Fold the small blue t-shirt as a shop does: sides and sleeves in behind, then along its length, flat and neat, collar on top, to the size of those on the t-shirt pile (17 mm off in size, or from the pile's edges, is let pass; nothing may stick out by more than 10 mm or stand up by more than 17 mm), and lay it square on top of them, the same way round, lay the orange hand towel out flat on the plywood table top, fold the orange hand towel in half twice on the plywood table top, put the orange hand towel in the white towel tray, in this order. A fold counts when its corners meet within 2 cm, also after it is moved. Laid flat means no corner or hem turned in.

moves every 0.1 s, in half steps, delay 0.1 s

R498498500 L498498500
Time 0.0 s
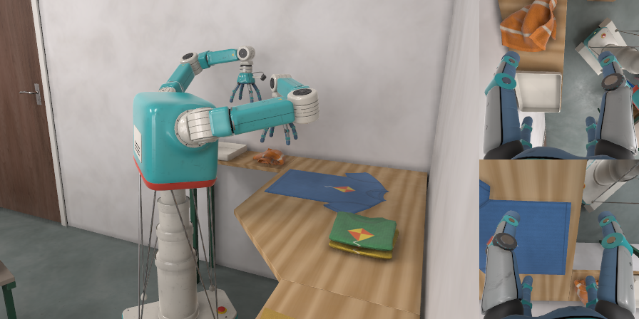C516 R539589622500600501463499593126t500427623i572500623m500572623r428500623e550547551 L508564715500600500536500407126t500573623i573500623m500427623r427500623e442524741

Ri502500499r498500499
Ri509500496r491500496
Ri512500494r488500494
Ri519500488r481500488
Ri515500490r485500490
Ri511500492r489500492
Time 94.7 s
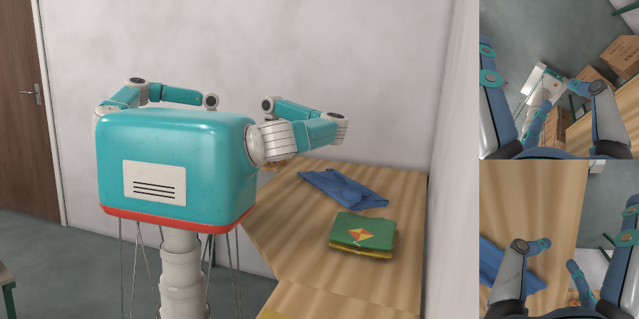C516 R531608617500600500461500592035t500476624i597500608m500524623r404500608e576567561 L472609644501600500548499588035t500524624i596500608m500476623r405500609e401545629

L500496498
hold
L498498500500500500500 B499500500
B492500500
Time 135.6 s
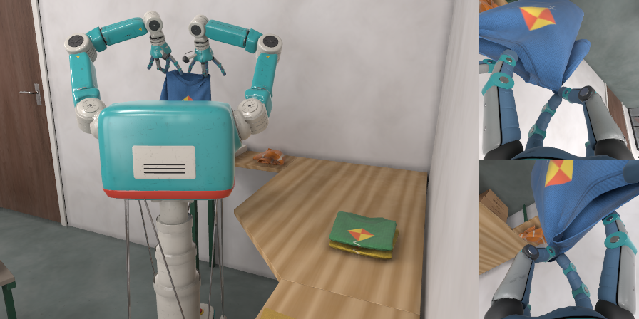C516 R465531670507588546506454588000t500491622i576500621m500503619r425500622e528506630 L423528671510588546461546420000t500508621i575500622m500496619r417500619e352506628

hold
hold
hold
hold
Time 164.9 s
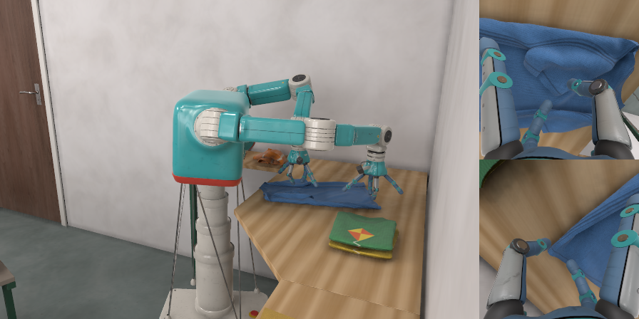C516 R617627571500600500512500599035t500476623i597500608m500524623r404500608e559565529 L556627602500600500422500438034t500524623i592500612m500477623r403500608e566545668

R506510504502496498500 L492512502500516500500
R508522506506494500500 L488522503500524500500
R510528507506494500500 L488528505500528500500
R508526506506494498500 L490528503500524500500
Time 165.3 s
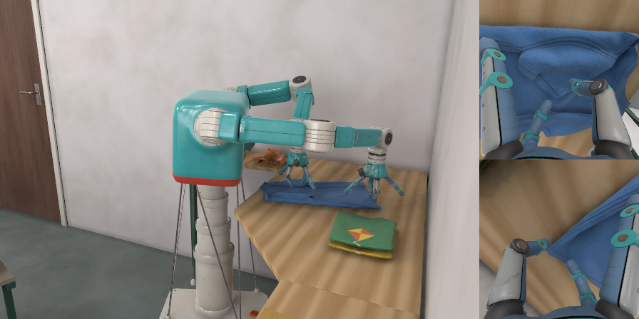C516 R619631572500600503508497600035t500476623i597500608m500524623r404500608e559568531 L554631603500600500414500449034t500524623i592500612m500477623r403500608e566548668

R506522504 L492524502500516500500
R502522502 L494520500500508500500
R498520500500500500500 L498518502
R498516500 L500518502
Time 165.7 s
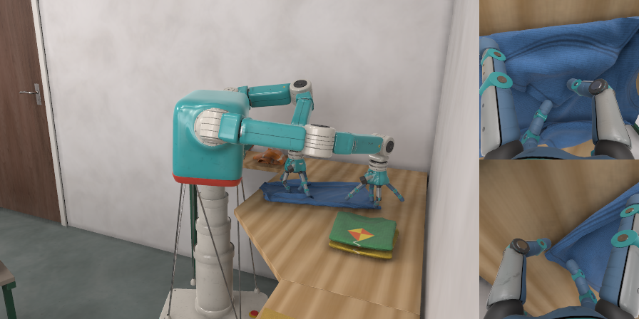C516 R620636573501600505506495600035t500476623i597500608m500524623r404500608e559571532 L553636603500600500409499458034t500524623i592500612m500477623r403500608e566551667

R498514500 L498514500500500498500
R498512500 L498510500
R498506500 L498506500m500499500
R498506500m500499500
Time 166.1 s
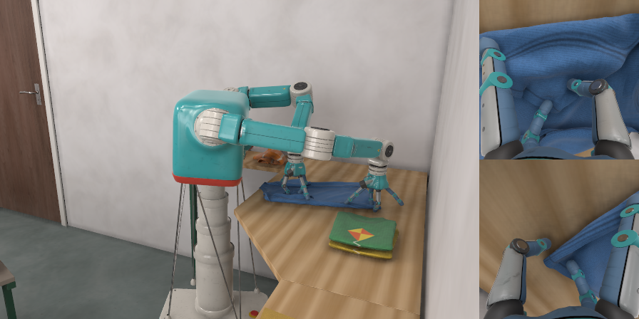C516 R620639572501600505506495600035t500476623i597500608m500525623r404500608e559573533 L553639603500600500409500458034t500524623i592500612m500476623r403500608e567553667

hold
hold
R500506502t500502500m500496499 L500504500t500498499m500504499r501500501
R500506506t500507497i498500502m500489496r502500502 Lt500491496i502500498m500514494r503500503
R500506508t500516493i496500503m500477489r504500503 Lt500482491i499500500m500526486r505500504
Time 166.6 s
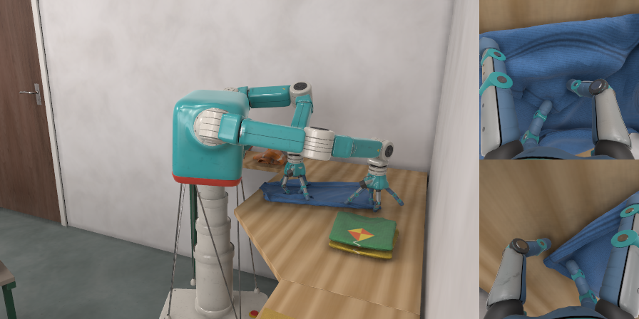C516 R620639573501600505506495600031t500477623i596500608m500521622r404500608e559573534 L553640603500600500409500458028t500521622i592500612m500479622r404500609e567553667

R498504508t500518491i494500505m500476487r505500504 Lt500476486i497500502m500533478r505500504
R498500506t500519489i495500504m500475483r505500504 Li497500503m500525483r505500504
R498496506t500515491i495500504m500481486r505500504 Lt500487493i497500502m500517490r505500504
R500496506i495500504m500483489r505500504 Lm500517489r505500504
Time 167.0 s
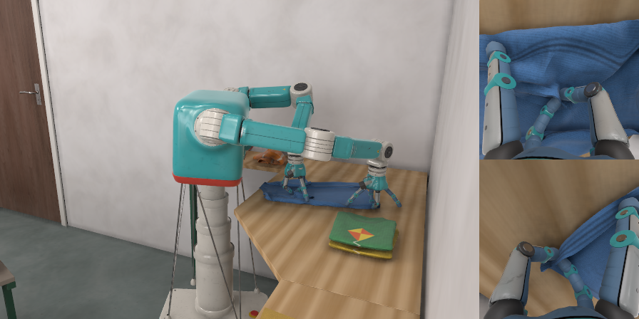C516 R620640574501600505506495600000t500492616i590500613m500504614r409500613e559573535 L553640603500600500409500458001t500509617i587500616m500495614r410500614e567553666

R500496506i494500504r506500504 Lt500485491i498500501m500518487r506500504
R500496506t500515491i494500504m500481487r506500504 Lt500481489i496500502m500521485r506500504
R498498506t500517490m500480486r506500504 Li495500503
R498498506t500519489i495500503m500479485r506500503 Lt500480488i495500503m500523484r505500503
